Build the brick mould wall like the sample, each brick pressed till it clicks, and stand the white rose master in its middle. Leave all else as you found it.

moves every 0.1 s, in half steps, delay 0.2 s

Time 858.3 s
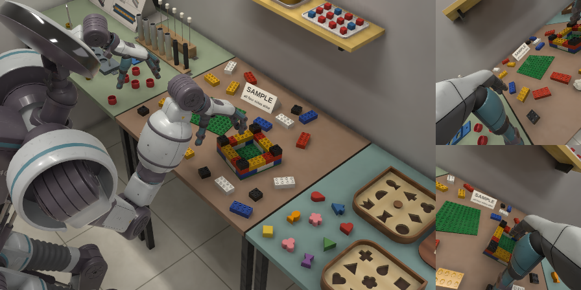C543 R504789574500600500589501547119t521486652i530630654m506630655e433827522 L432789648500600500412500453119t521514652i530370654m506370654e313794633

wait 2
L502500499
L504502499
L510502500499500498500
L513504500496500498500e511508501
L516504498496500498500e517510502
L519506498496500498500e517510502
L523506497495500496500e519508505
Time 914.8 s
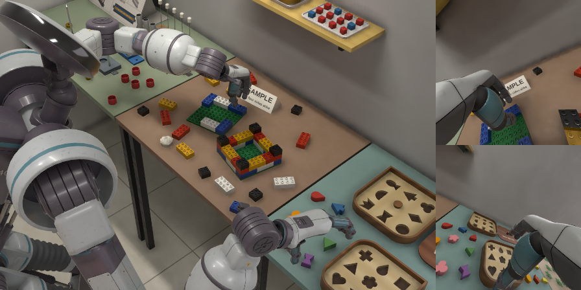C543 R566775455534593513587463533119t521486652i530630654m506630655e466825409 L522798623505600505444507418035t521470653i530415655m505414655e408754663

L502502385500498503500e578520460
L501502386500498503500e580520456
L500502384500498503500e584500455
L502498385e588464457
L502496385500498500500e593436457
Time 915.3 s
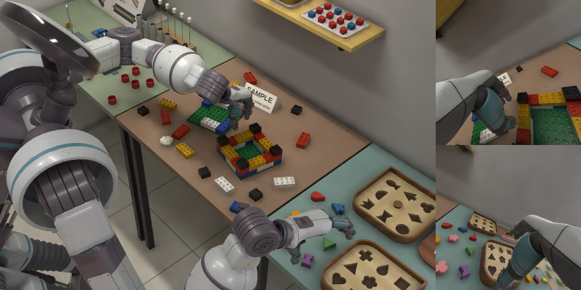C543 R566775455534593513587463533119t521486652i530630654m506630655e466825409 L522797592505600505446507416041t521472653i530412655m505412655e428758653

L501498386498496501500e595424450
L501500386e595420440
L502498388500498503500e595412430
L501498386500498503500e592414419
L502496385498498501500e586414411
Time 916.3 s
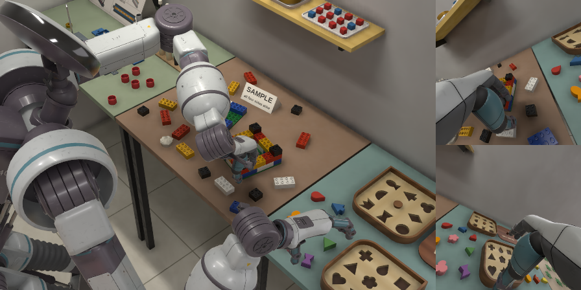C543 R566775455534593513587464533119t521486652i530630654m506630655e466825409 L522798531503600505449506414041t521472653i530412655m505412655e475714610

L502558456e525530453
L501554484
L500532497
L498518501500500500500
hold
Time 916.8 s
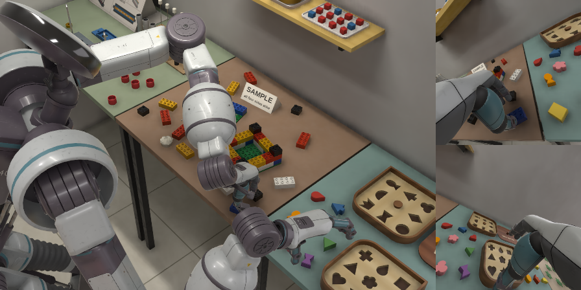C543 R566775455534593513587463533119t521486652i530630654m506630655e466825409 L522809520503600505450505414041t521472653i530412655m505412655e481717598

hold
hold
L493504498500498500500
L487508493
L490512493
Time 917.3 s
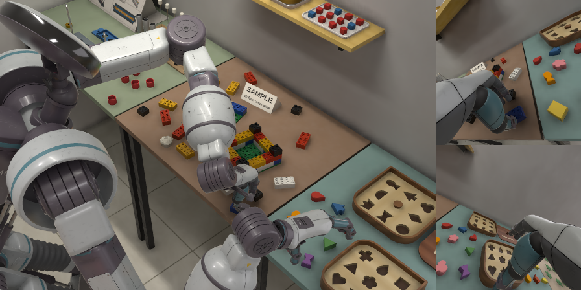C543 R566775455534593513587463533119t521486652i530630654m506630655e465825409 L522810520503600505450506413041t521472653i530412655m505412655e481718598

L496516495
L500520500
L500524500t500497500i500502500m500502500e499528506
L501520502t500493500i500506500m500506500e500528503
L500516500t500490500i500509500m500509500
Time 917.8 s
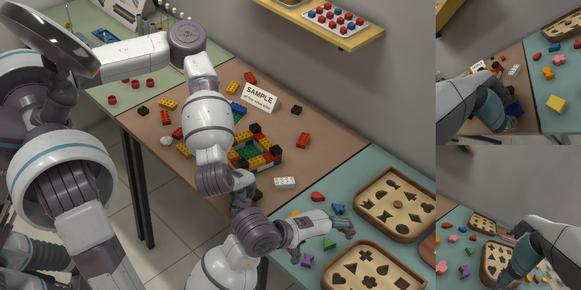C543 R566775455534593513587463533119t521486652i530630654m506630655e465825409 L520814519503600505451506413040t521472653i530412655m505412655e482722597

Lt500489500i500511500m500511500
L500502500t501496499i500503499m500501499
Lt502486496i500508497m501503498
Lt503475491i500514494m501506496
Lt503473491i500517495m501508497
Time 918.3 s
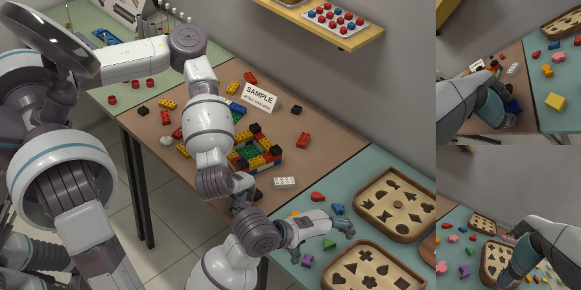C543 R566775455534593513587463533119t521486652i530630654m506630655e465825409 L520816519503600505451506413028t521467654i530418655m505418655e482724597

Lt502473491i499519494m500510496
L500498500m500510497
L500490500
L500478500
L500456500
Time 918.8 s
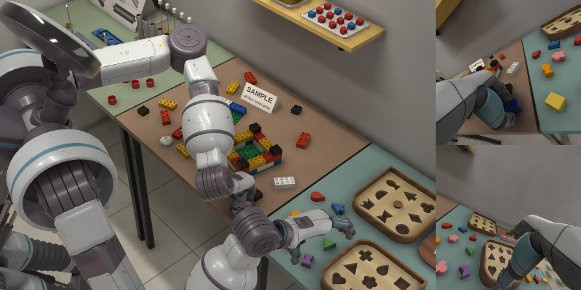C543 R566775455534593513587463533119t521486652i530630654m506630655e465825409 L520815519503600505451506413026t521464653i529418654m506418654e481724597

L500438503e495462509
L493424520e486424518
L484422542e474400535
L474444571500502500500e459424562
L465474595e447460589
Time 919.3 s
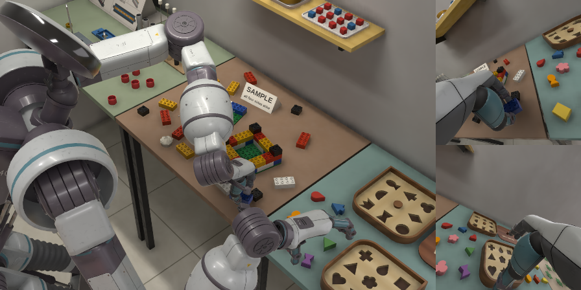C543 R566775455534593513587463533119t521486652i530630654m506630655e465825409 L520801522503600505451506413026t521464653i529419654m505418654e480715600

L461494610498504501500e437484599
L462498612e430482599
L460502609501502502500e426486597
L460500606503502500500e423488590
L460500606503504500500e416490587
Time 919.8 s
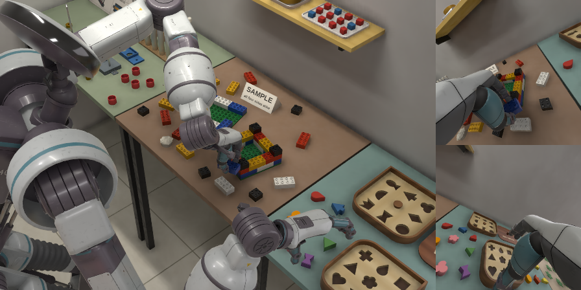C543 R566775455534593513587463533119t521486652i530630654m506630655e465825410 L510796548503600504448505415026t521464653i529419654m505418654e465703622

L462502608e409490585
L460502609500502500500e401494581
L460500609500502500500e393494577
L462500608501502502500e382510583
L462502608501502502500e376520578
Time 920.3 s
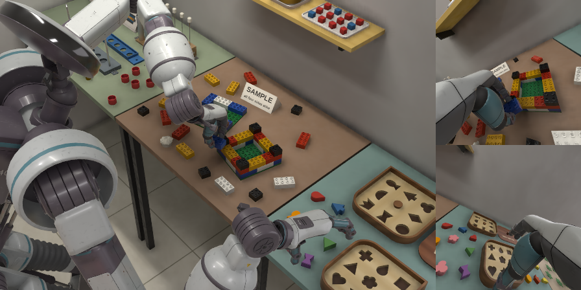C543 R566775455534593513587463533119t521486652i530630654m506630655e465825409 L499796580504600505446507416026t521464653i529419654m505418654e435700650

L460502609500502500500e370514567
L460502609502502499500e370506554
L459502607502504499500e367510547
Re498498501 L462506605e368518538
L466522600500502500500e385524528
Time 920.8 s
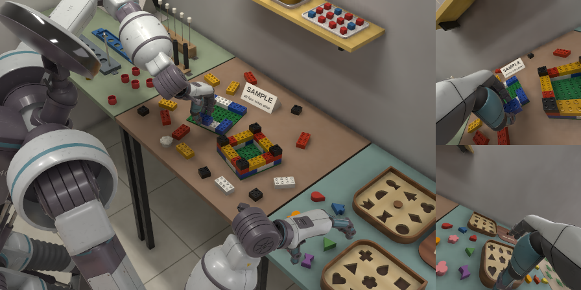C543 R566775455534593513587463533119t521486652i530630654m506630655e466825409 L490797606504600506444507418026t521464653i529419654m505418654e408703664

L467548586e401550523
Re506500498 L483556553502502499500e447548513
Re500500500 L493566520e488552507
L504546502e505538504
L500534497e504536502
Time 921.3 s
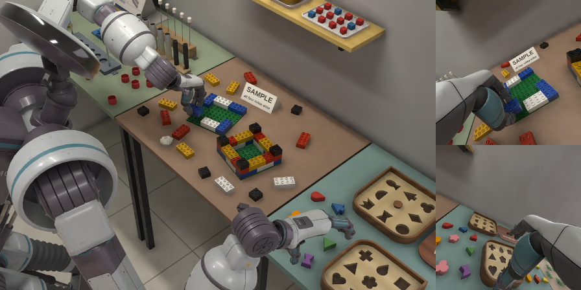C543 R566775455534593513587463533119t521486652i530630654m506630655e466825409 L483808626504600506442507419026t521464653i529419654m505418654e381714671

L502512499
L498504501
hold
hold
L506504495
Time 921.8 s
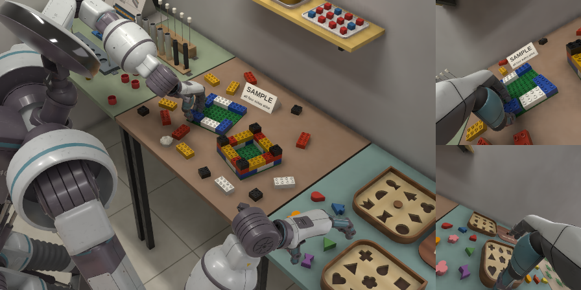C543 R566775455534593513587463533119t521486652i530630654m506630655e465825410 L483812626504600506442507419026t521464653i529419654m505418654e382719672

L511508494498502501500
L508508497
L502506499
L500504500
L501506502
